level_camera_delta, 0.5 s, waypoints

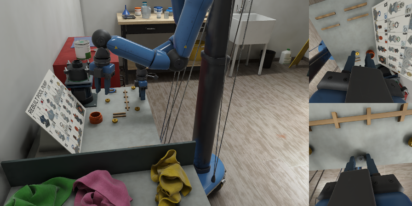R -72 712 1299, 0 100 0, -26 0 97, 35. L -222 466 905, -8 100 -1, -97 -7 25, 32. Base. Camera 724, 1 50 86, 100 -1 0

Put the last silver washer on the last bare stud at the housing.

R496494500500500500484 L500500500499500500500 B500500500
